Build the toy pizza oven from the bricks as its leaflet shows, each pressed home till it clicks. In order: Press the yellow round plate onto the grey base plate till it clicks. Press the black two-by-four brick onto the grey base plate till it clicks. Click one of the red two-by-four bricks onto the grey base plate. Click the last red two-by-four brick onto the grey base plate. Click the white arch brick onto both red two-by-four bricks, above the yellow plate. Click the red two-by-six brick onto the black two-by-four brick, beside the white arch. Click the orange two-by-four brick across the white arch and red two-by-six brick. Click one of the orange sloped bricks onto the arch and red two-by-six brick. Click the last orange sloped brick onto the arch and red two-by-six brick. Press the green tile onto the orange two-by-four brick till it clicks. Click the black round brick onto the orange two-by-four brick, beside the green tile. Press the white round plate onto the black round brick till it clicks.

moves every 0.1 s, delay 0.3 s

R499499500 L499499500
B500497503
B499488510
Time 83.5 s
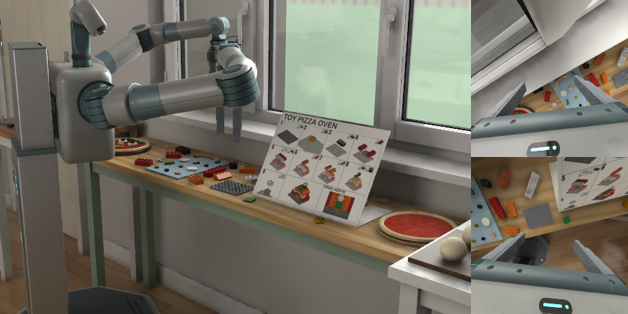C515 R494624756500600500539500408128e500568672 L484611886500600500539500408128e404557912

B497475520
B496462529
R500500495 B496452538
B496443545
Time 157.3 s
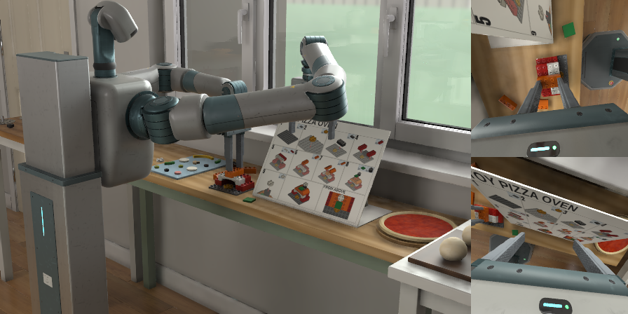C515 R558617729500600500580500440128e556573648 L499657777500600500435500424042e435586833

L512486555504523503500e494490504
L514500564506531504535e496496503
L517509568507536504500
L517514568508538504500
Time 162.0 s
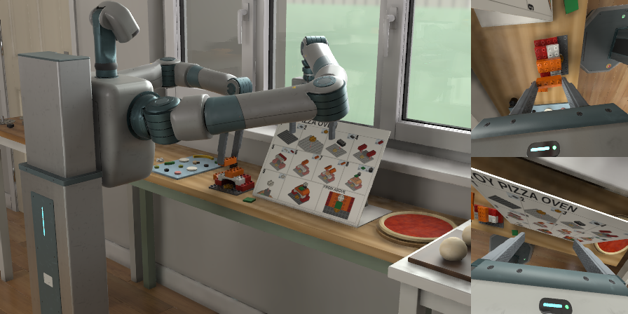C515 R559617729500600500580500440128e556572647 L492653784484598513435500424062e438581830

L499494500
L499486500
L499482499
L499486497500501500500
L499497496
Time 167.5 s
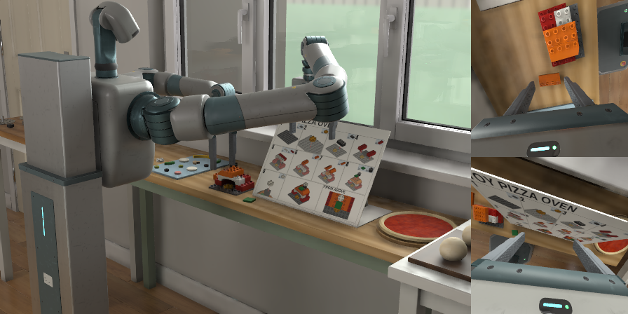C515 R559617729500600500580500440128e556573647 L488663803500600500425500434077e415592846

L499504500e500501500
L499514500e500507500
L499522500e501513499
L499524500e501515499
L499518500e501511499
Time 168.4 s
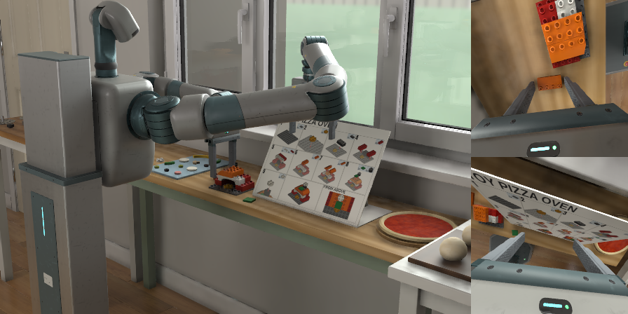C515 R559617729500600500580500440128e556572647 L488671803500600500425500434077e415595846

hold
L499499500500500500473
hold
hold
hold
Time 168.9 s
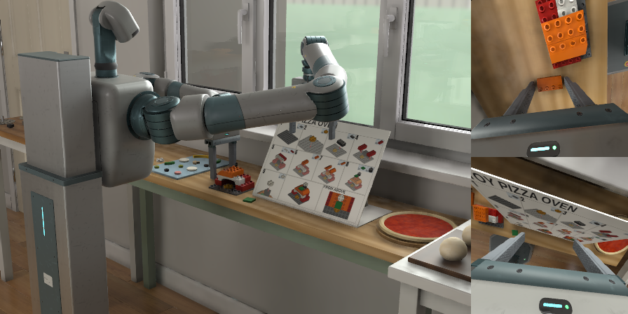C515 R559617729500600500580500440128e556572647 L488672803500600500425500434077e415596846

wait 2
L499487499
L499473499
L500454497500499500500
L502442493499498500500
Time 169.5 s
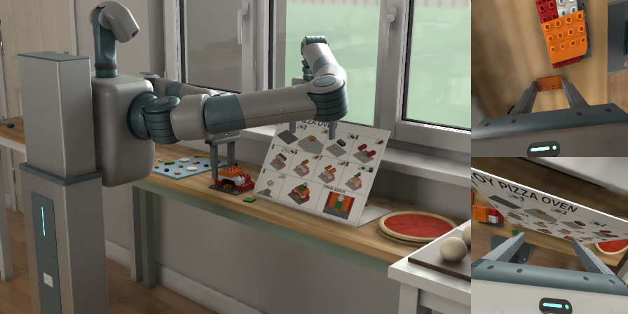C515 R559617729500600500580500440128e556572647 L488672803500600500425500434062e415596846

L508438483499496500500
L514442473500495500500e524466485
L522459459500494500500e537472476
L528477448500494500500
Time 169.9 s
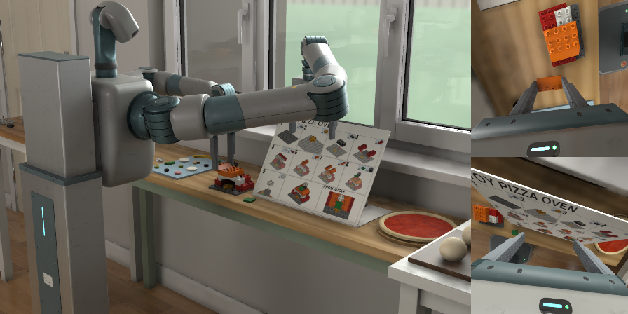C515 R559617729500600500580500440128e556572647 L489661803500600500425500434062e415590846

L531496442500494500500
L531509442500494500500
L525519452500494500500
L518523465500495499500
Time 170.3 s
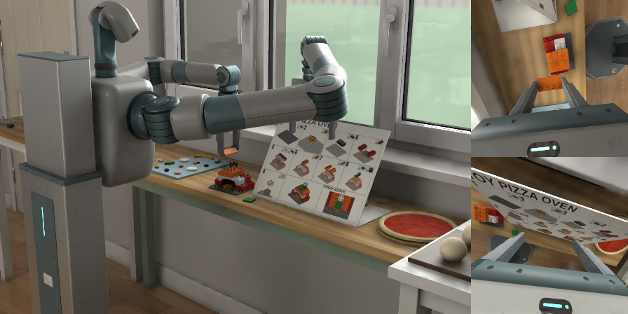C515 R559617729500600500580500440128e556573647 L495646792500600500429500429062e425580840

L510518480
hold
hold
hold
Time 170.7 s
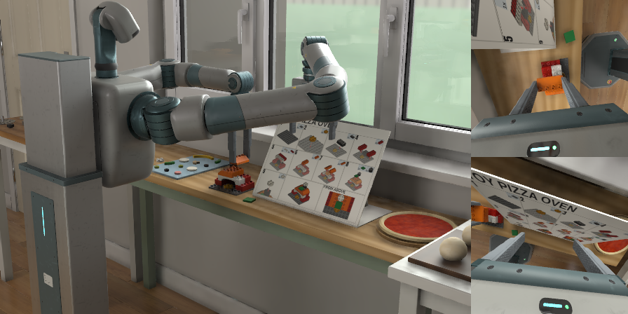C515 R559617729500600500580500440128e556573647 L504651775499600500434500425062e439582829

hold
L499490500
L499482500
L498482498500501500500
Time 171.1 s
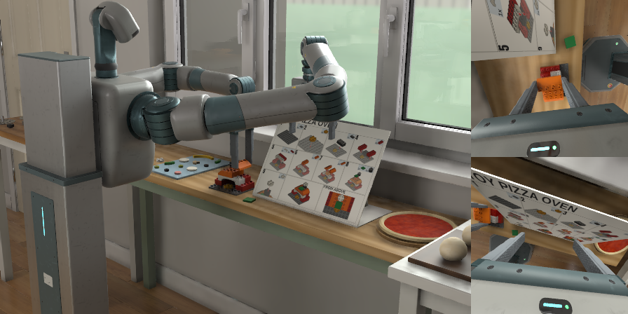C515 R559617729500600500580500441128e556572648 L505653773500600500435500424062e440584828

L497490496
L498504495
L499514496500501500500
L499515498
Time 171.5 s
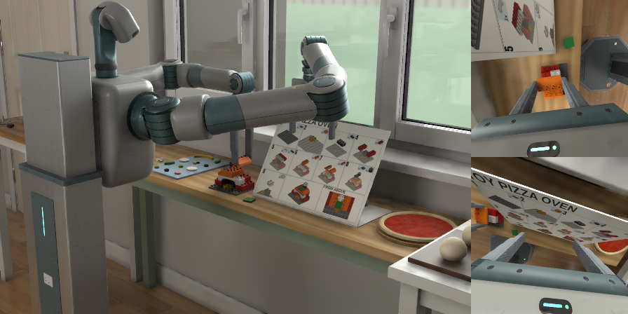C515 R559617729500600500580500440128e556572647 L505649773500600500435500424062e440582828

L498510499
hold
hold
hold
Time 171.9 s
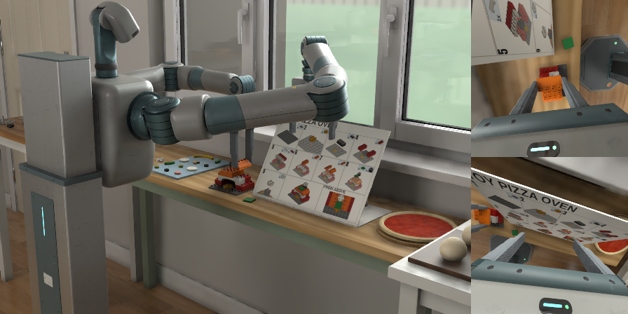C515 R559617729500600500580500440128e556573647 L505653772500600500434500425062e441584827

hold
L499506500e499502501
L499512500
L498515501
L498514501
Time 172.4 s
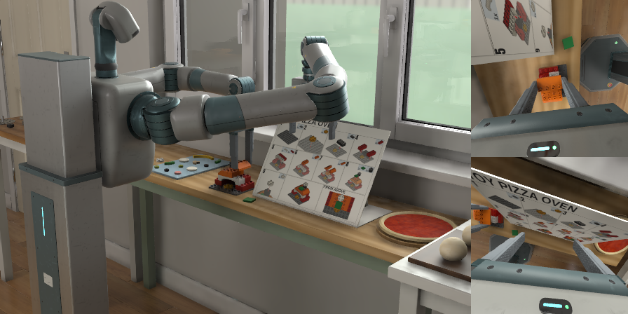C515 R559617729500600500580500440128e556572647 L505653771500600500434500425062e441584827

L498510501
L498507500
L498506500
L498505500
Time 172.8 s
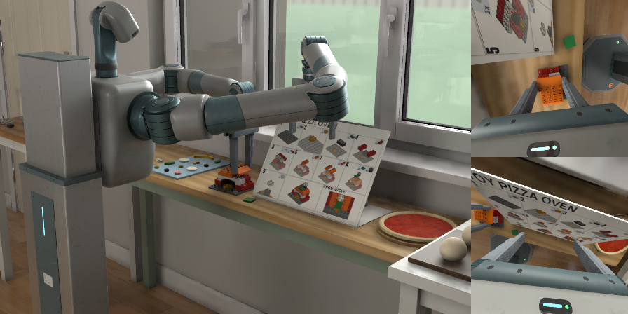C515 R559617729500600500580500440128e556572647 L505658772500600500434500425062e441586827

L499505500
L499504500
hold
hold
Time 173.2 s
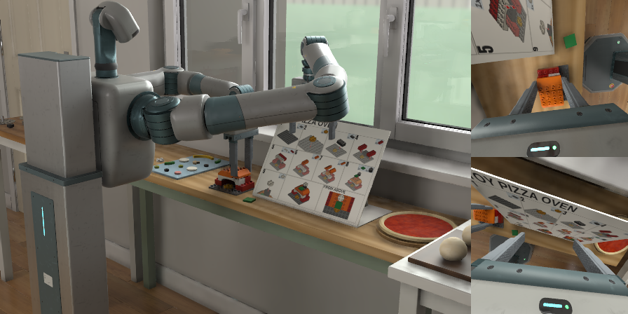C515 R559617729500600500580500440128e556572647 L505660772500600500434500425062e441588828

hold
L499503500499500500510
L499503500500500500508
hold
hold
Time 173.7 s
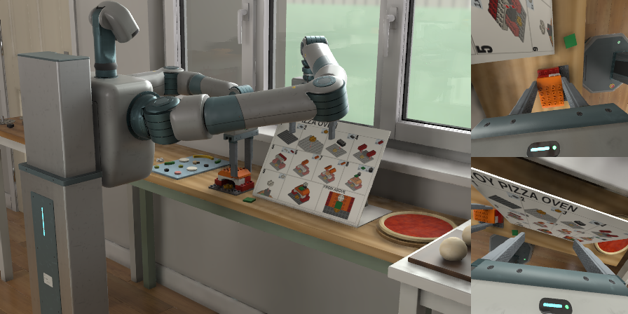C515 R559617729500600500580500440128e556572647 L505660772500600500434500425062e441588828

L499489499
L500474498
L503469497
L505478495
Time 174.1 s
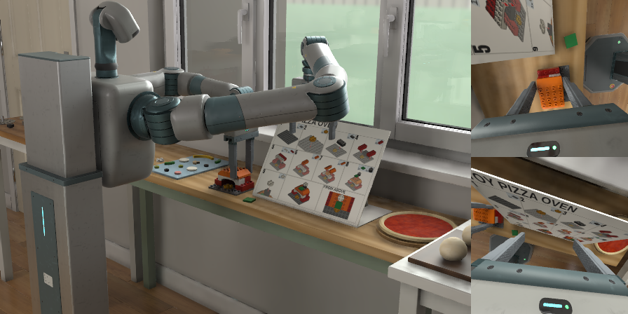C515 R559617729500600500580500440128e556572647 L505661772500600500434500425070e441589828

L504493494499500500472
L503504496
L501511498
L500517500
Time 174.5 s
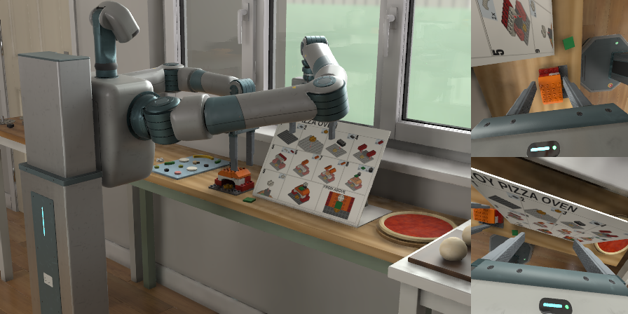C515 R559617729500600500580500440128e556572647 L506654771500600500434500425070e441585827

L499520500
L498520500
L498518500
hold
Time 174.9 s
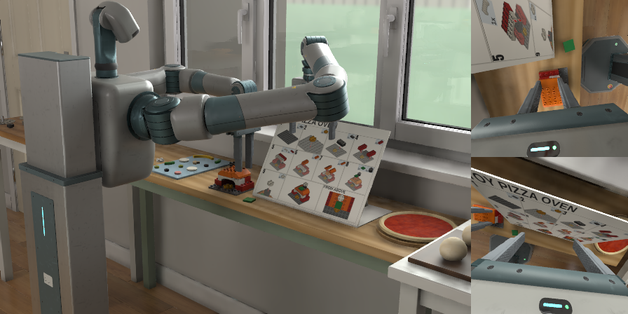C515 R559617729500600500580500440128e556572647 L507657770500600499434500425042e442587826

hold
L498516500
hold
hold
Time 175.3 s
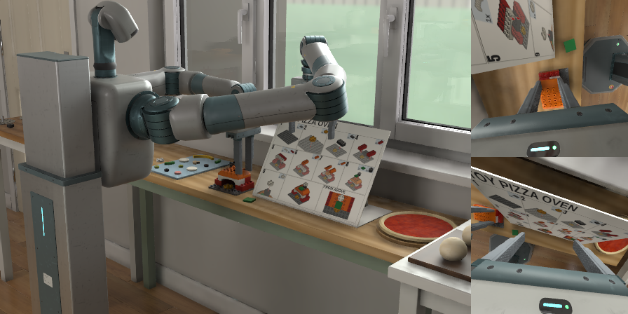C515 R558616729500600500580500440128e556572647 L507658770500600500434500425042e443588826

L498499500e500496500
L498483498
L498476486499498499500
L498474471499496499500
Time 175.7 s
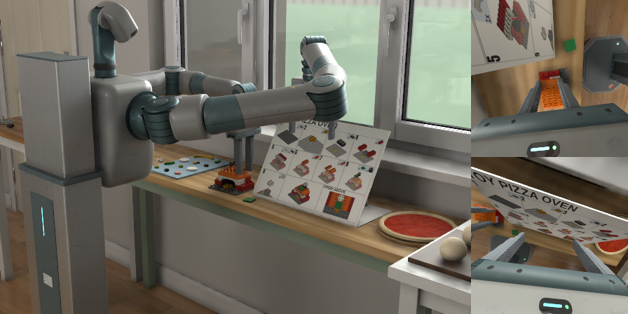C515 R558617729500600500580500440128e556573648 L507658770500600500434500425042e443588825

L500491456500493499500
L503510449500491500503
L507525448500489500500
L510531451500489500500
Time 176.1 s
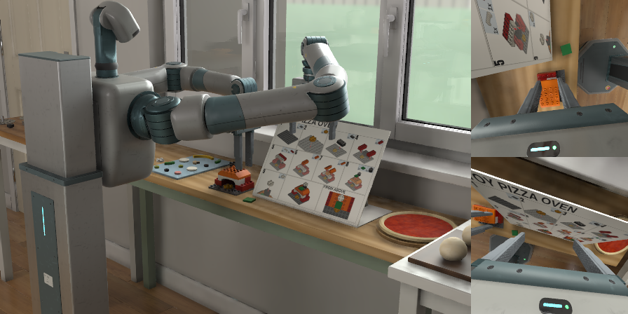C515 R559617729500600500580500440128e556572647 L507653765500600500436500423042e444584824

L509529457500490500500
L507524466500492500500
L505515478
hold
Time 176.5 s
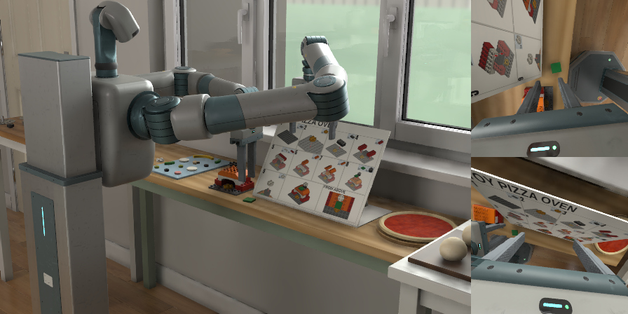C515 R559617729500600500580500440128e556572647 L509660749500600500445500416045e452587814

hold
hold
hold
L498510500500501499500
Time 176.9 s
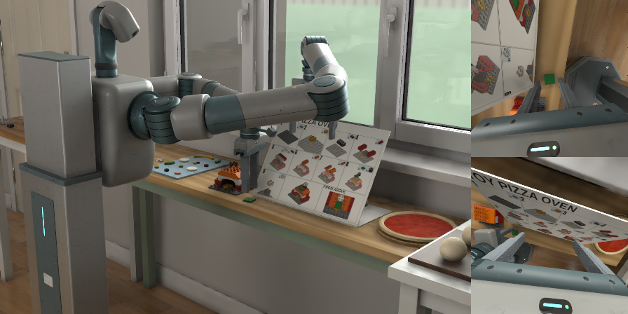C515 R559617729500600500580500440128e556572648 L511665742500600500450500413045e457591807

L498520500500502500500e499511501
L497525500500502500500
L498521500
L499512500
L499506500
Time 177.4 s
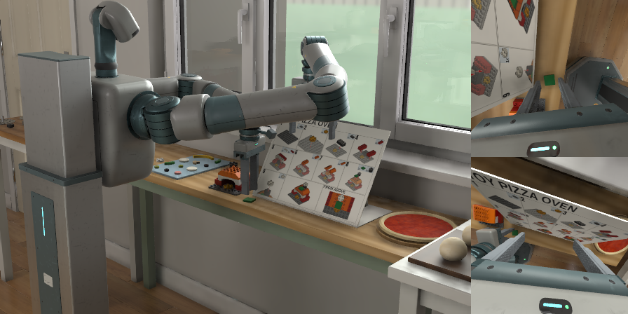C515 R559617729500600500580500440128e556572648 L511668742500600500449500414045e457593807

hold
hold
hold
L499500500500500500473
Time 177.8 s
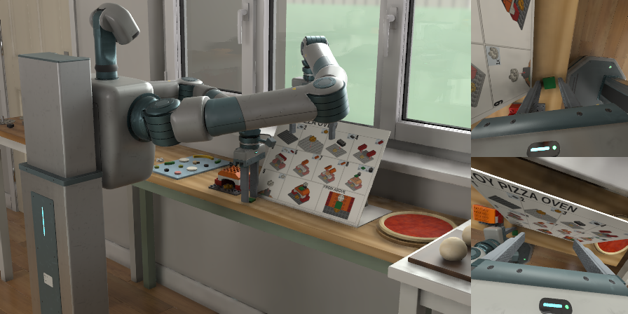C515 R559617729500600500580500440128e556573648 L511673742500600500448500414045e457596807

hold
hold
L498499500
hold
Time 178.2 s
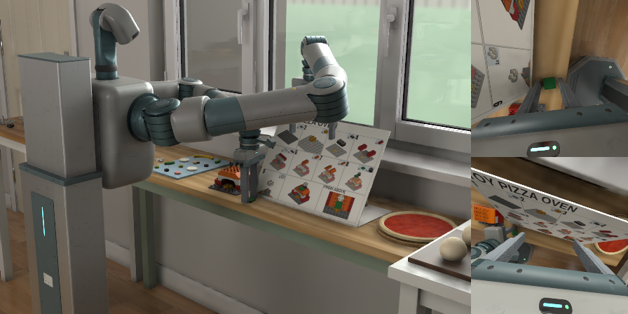C515 R559617729500600500580500440128e556573648 L511674742500600500448500414033e457596807

hold
L499499500
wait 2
L499488500
L498476502
L495460509500502499500
L490453518500503500500
L485453530500505500500
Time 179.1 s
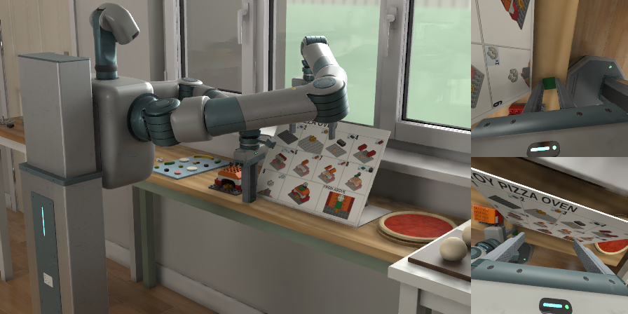C515 R559617729500600500580500440128e556573648 L511673742500600500448500414031e457596807

L479458540500506500500
L476465548500507500500
L474472553500508500500e464483540
L474482555500508501500
